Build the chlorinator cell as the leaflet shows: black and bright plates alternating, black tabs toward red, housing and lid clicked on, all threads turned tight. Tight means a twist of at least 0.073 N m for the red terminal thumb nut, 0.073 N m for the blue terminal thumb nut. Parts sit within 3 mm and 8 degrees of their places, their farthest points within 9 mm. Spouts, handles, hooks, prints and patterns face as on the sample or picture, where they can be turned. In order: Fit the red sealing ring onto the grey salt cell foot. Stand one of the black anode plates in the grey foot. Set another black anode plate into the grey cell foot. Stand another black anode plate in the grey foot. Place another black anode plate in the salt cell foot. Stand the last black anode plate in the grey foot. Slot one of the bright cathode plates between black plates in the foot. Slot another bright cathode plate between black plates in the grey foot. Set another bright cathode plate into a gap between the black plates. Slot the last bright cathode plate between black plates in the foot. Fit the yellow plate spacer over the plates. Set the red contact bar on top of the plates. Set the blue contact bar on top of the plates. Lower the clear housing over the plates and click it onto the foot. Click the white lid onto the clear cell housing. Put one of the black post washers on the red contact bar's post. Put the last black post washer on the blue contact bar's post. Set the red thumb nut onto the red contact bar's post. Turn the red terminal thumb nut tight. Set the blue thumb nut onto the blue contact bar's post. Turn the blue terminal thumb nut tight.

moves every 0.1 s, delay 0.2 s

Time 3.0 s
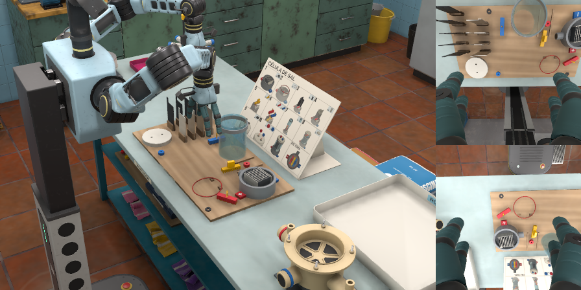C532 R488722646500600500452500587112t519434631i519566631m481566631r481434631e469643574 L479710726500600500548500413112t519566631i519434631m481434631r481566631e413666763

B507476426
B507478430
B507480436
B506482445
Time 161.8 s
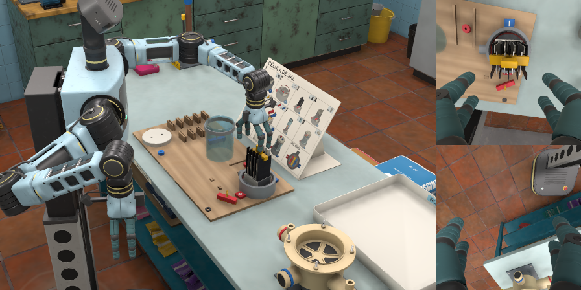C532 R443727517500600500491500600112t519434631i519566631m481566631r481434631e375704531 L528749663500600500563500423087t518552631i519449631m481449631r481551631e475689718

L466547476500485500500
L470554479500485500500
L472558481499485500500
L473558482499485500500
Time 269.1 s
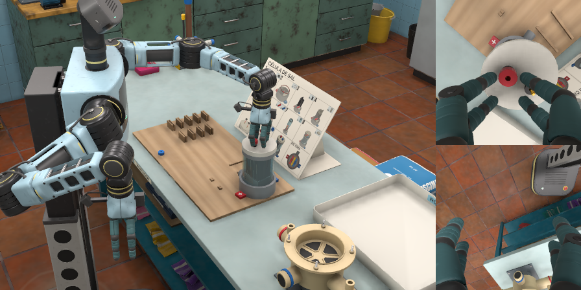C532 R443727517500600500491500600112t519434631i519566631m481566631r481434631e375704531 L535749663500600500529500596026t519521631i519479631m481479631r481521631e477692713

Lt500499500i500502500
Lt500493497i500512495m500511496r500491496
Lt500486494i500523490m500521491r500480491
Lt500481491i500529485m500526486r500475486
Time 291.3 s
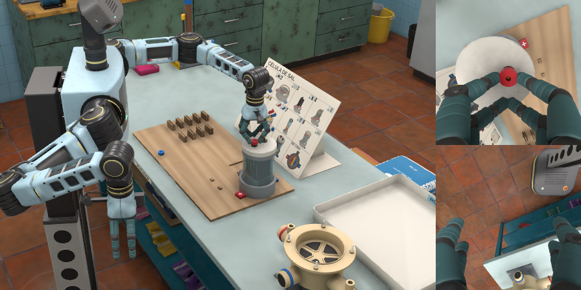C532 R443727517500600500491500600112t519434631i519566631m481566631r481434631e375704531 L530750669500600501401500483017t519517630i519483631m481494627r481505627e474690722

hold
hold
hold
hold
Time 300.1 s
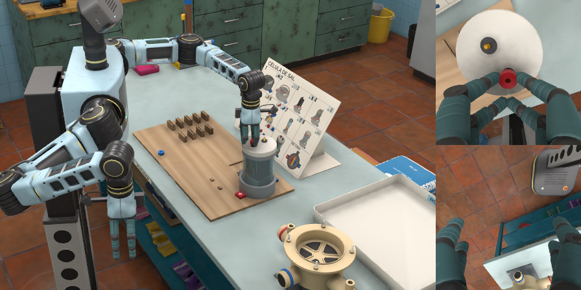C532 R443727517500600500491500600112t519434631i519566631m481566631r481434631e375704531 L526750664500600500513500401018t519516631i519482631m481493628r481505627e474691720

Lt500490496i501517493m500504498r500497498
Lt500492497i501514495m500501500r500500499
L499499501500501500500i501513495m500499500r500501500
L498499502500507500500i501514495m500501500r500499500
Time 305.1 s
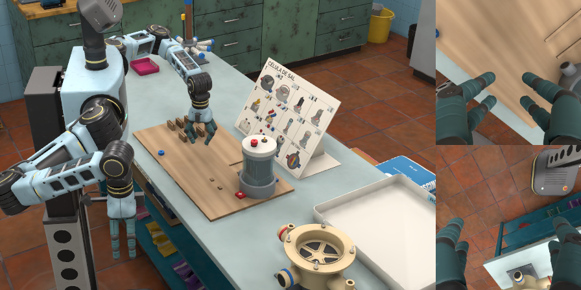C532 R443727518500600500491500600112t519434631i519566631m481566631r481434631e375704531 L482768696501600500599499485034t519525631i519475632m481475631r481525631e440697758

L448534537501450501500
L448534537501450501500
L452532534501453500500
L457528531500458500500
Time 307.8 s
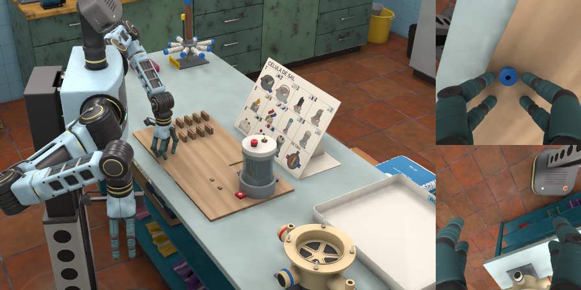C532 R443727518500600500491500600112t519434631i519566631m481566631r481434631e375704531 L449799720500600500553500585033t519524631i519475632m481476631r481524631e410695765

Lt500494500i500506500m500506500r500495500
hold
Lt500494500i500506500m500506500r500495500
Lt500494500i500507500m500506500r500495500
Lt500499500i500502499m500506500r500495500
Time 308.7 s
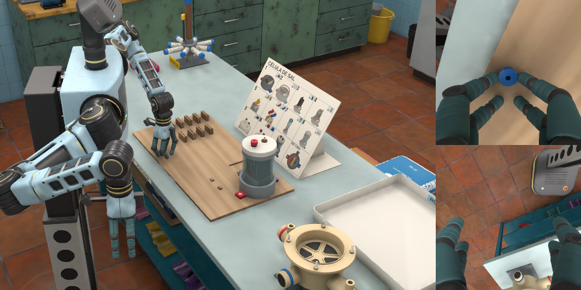C532 R443727518500600500491500600112t519434631i519566631m481566631r481434631e375704531 L449799720500600500553500585022t519519632i519481632m481487631r481515631e410695765

Li500501500m500506500r500495500
Lr500495500
Lr500495500
Lt500496499i500505499m500504498r500497499
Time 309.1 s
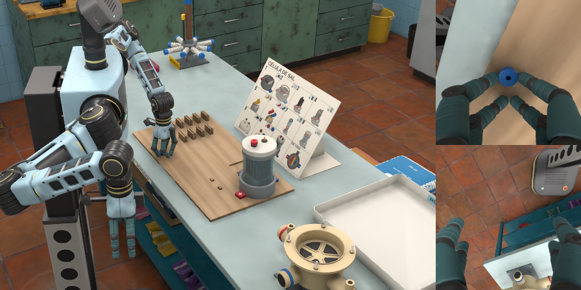C532 R443727518500600500491500600112t519434631i519566631m481566631r481434631e375704531 L449799720500600500553500585022t519519632i519481631m481494631r481509631e410695765

Lt500490496i500513495m500513493r500489494
Lt500485494i500521491m500520488r500482489
Lt500484494i500524490m500522487r500479488
L500498500t500486494
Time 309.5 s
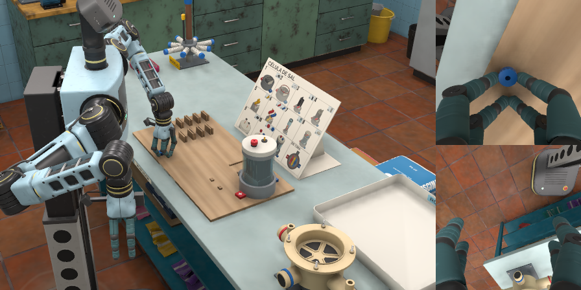C532 R443727518500600500491500600112t519434631i519566631m481566631r481434631e375704531 L449799720500600500553500585019t519517631i519482631m481495631r481507631e410695765

L500491500i500523490
L502481499
L513473494500495500500
L526467487500490500500
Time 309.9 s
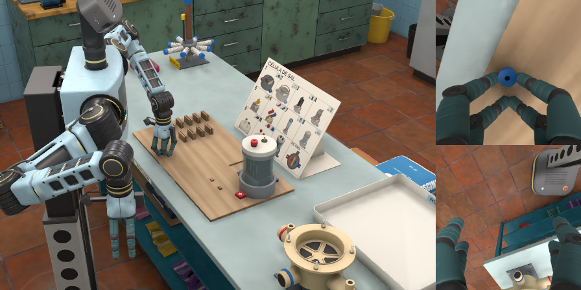C532 R443727518500600500491500600112t519434631i519566631m481566631r481434631e375704531 L449798720500600500553500585018t519516630i519482631m481496630r481506630e410695765

L541465481500484500500
L552465476500481500500e538509497
L558465473500478500500e548509494
L561465472500477500500
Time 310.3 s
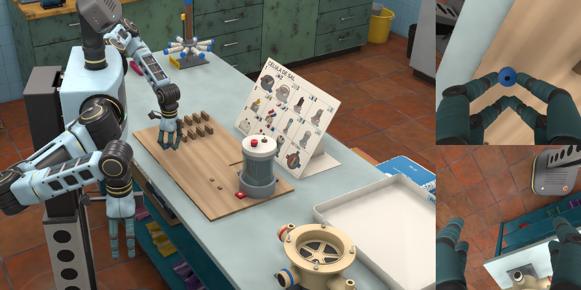C532 R443727518500600500491500600112t519434631i519566631m481566631r481434631e375704531 L457788716500600500543500590018t519516630i519482631m481496630r481506630e411694765

L561465472500477500500
L561466472500477500500
L561465471500477500500
L561465471500477499500
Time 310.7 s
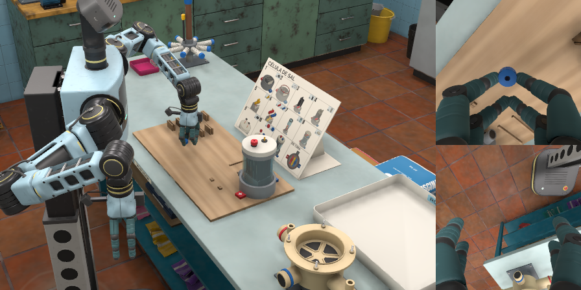C532 R443727518500600500491500600112t519434631i519566631m481566631r481434631e375704531 L476777708500600501520500598018t519516630i519482631m481496630r481506630e426697763

L561465471500477499500
L561465471500477499500e551495469
L560466471500477499500t500487495i500524489e549492466
L560465471500477499500
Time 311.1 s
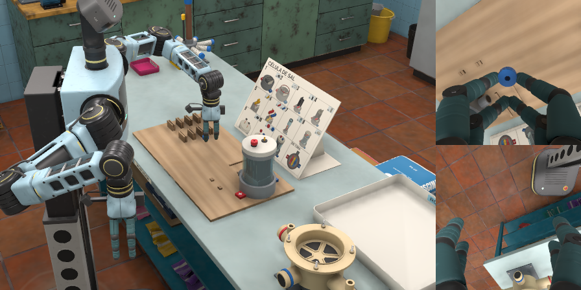C532 R443727518500600500491500600112t519434631i519566631m481566631r481434631e375704531 L496766699499600501495499600018t519516630i519482631m481496630r481506630e443698756

L560466471500477499500
L561467471499477499500
L561469471499477499500
L561472472500477499500
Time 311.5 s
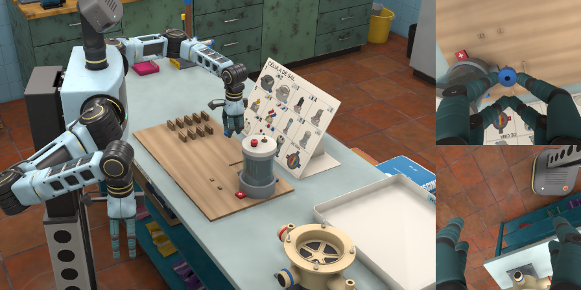C532 R443727517500600500491500600112t519434631i519566631m481566631r481434631e375704531 L515755690499600501470499595018t519516630i519482631m481496630r481506630e459696744

L559476473500478499500
L554480475500480499500
L544486480500484498500
L532490486500488498500
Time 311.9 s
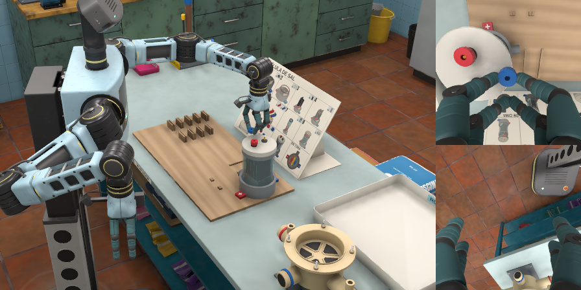C532 R443727517500600500491500600112t519434631i519566631m481566631r481434631e375704531 L535747681498600500447499585018t519516630i519482631m481496630r481506630e471693727

L519495493
hold
hold
L500500502501499499500
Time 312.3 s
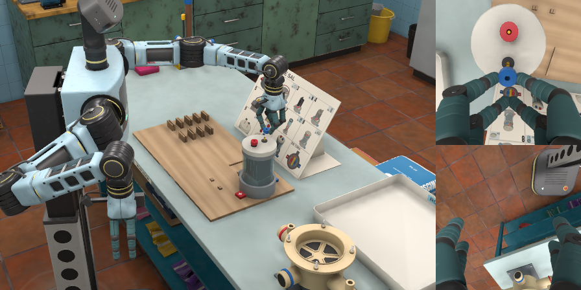C532 R443727517500600500491500600112t519434631i519566631m481566631r481434631e375704531 L545744676499600500437500578018t519516630i519482631m481496630r481506630e477690712

hold
hold
hold
L499499501
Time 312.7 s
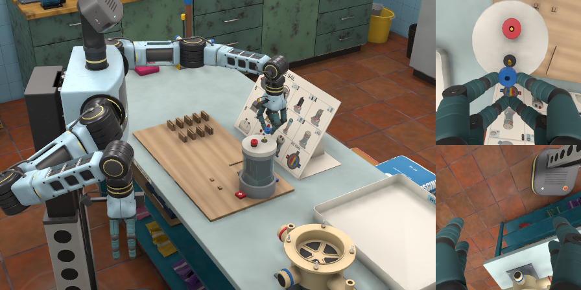C532 R443727517500600500491500600112t519434631i519566631m481566631r481434631e375704531 L546744676500600500436499577018t519516630i519482631m481496630r481506630e477690710

hold
L498499501
L495500499
L493501498499500500500
L492501498
L492502498
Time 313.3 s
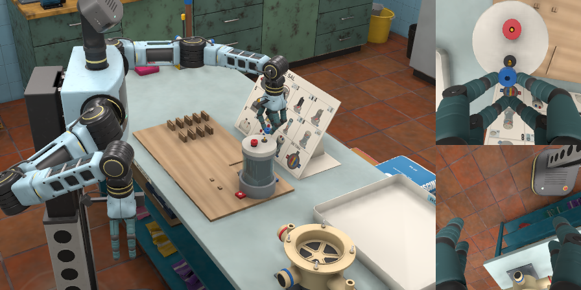C532 R443727517500600500491500600112t519434631i519566631m481566631r481434631e375704531 L545744676500600501436499577018t519516630i519482631m481496630r481506630e477690710

L493503499
L495505500
L496506500
L498507500
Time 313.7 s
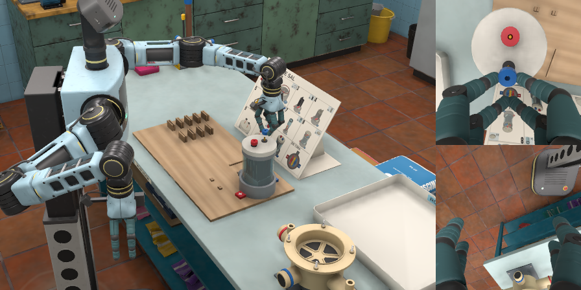C532 R443727517500600500491500600112t519434631i519566631m481566631r481434631e375704531 L543745675500600500436500577018t519516630i519482631m481496630r481506630e477691713

L498507501
L499507501
L499507501
L499506501
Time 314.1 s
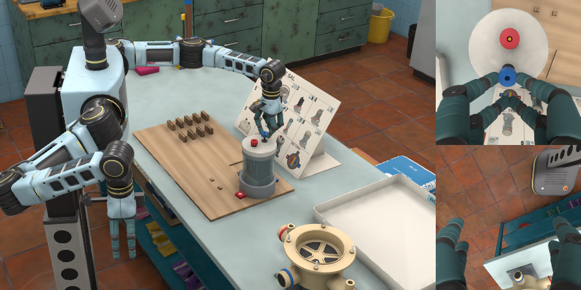C532 R443727517500600500491500600112t519434631i519566631m481566631r481434631e375704531 L543747675500600500436500577018t519516630i519482631m481496630r481506630e477692713

L499506501t500488496i500525488
L498505501
hold
hold
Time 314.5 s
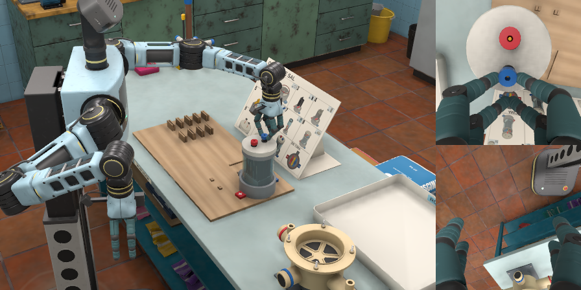C532 R443727517500600500491500600112t519434631i519566631m481566631r481434631e375704531 L543749675500600500436500577018t519516631i519482631m481496630r481506630e477693713

hold
L501500499499516499500
L502500496499533499500
L503501493500551500500
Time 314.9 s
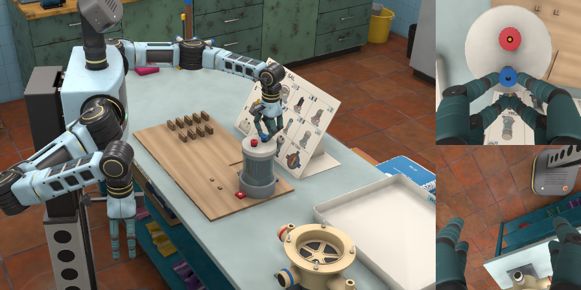C532 R443727517500600500491500600112t519434631i519566631m481566631r481434631e375704531 L543750675500600500436500577018t519517631i519483631m481496630r481506630e477693713

L502501491500563500500
L501500489500570500500
L499500489500574500500
L496500489500575499500
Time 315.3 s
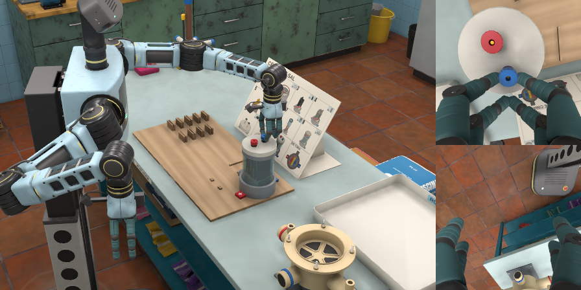C532 R443727517500600500491500600112t519434631i519566631m481566631r481434631e375704531 L544750672499600500485500599018t519517631i519483630m481496630r481506630e477693710

L494500490499574499500
L493500492499568500500
L492500494500562500500
L492500495500556500500
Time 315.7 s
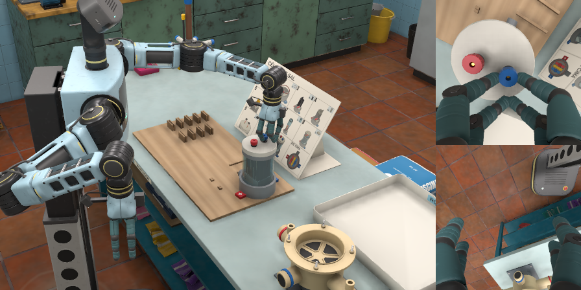C532 R443727517500600500491500600112t519434631i519566631m481566631r481434631e375704531 L543750668499600500561500580018t519517631i519483630m481496630r481506630e478693708

L492500497500551500500
L494500499500536500500
L495500500499521500500
Lt500488496i500520491m500518490r500483491
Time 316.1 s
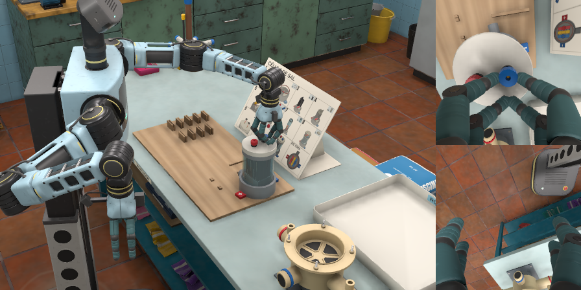C532 R443727517500600500491500600112t519434631i519566631m481566631r481434631e375704531 L541750667499600500595501531018t519517631i519483630m481496630r481506630e478692709

Lt500493498i500514495m500511494r500490495
Lt500494499i500511496m500509496r500492497
L499500501500500500500t500493498i500513495m500511495r500491495
Lt500494498i500510496m500509496r500492496
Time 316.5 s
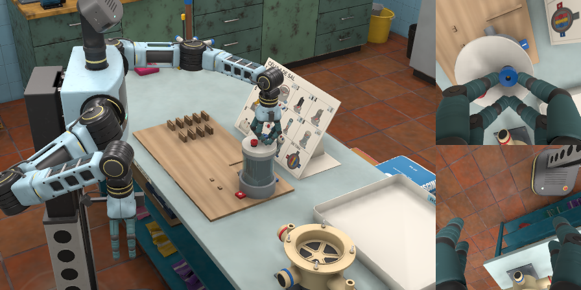C532 R443727517500600500491500600112t519434631i519566631m481566631r481434631e375704531 L540750667499600500598501519018t519517631i519483630m481496630r481507630e477692710

Lt500498499i500503499m500503499r500497499
Lt500501500i500499500m500499500r500501500
Lt500503500i500497500m500497500r500503500
Lt500505500i500495500m500495500r500505500
Lt500509500i500491500m500483500r500514500
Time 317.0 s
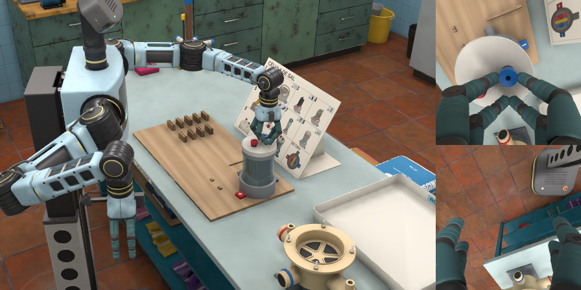C532 R443727517500600500491500600112t519434631i519566631m481566631r481434631e375704531 L541750667499600500598501519021t519518631i519481631m481495631r481508631e477692710

L499500501t500504500i500493500
Lt500501500i500498500
L499500501500497500500t500498500i500503500
L501499501500485500500r500502500
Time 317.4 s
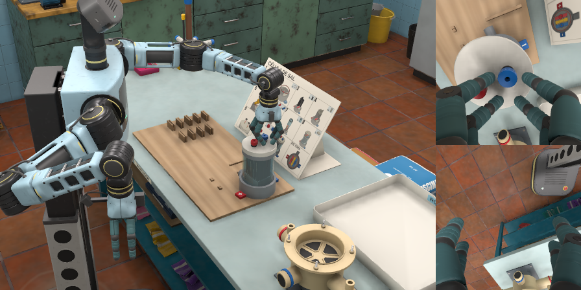C532 R443727517500600500491500600112t519434631i519566631m481566631r481434631e375704531 L541750667499600500598501519035t519526631i519474631m481483631r481518631e477692710

L504499502500468500500
L506499504500451500500
L507499507500438500500
L507498509500430499500
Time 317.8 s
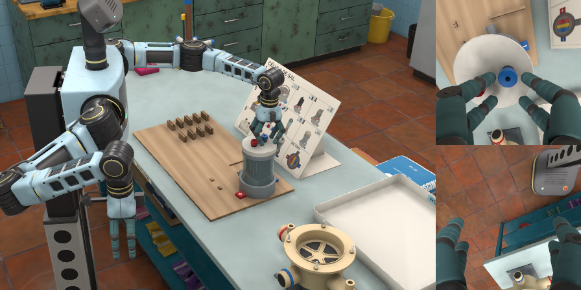C532 R443727517500600500491500600112t519434631i519566631m481566631r481434631e375704531 L541750667499600500595501532031t519524631i519476631m481477631r481523631e477692709

L505498511500426499500
L504498512500425500500
L501499513500426500500
L499499512500432500500
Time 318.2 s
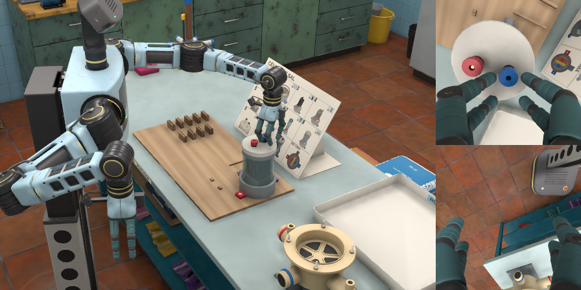C532 R443727517500600500491500600112t519434631i519566631m481566631r481434631e375704531 L544750669500600500552501586030t519524631i519477631m481477631r481523631e478692708

L497499511500439500500
L496499509500445500500
L495499508500450500500
L496499506500464500500
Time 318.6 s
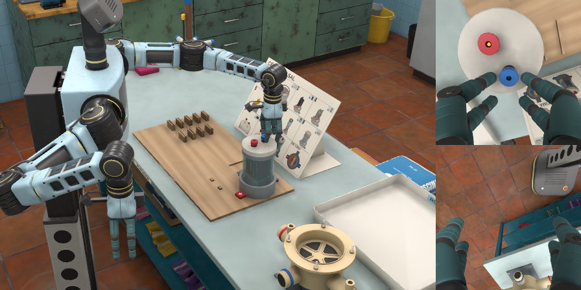C532 R443727517500600500491500600112t519434631i519566631m481566631r481434631e375704531 L544749672500600499479501598030t519524631i519477631m481477631r481523631e477693710

L497499504500479500500
hold
hold
hold
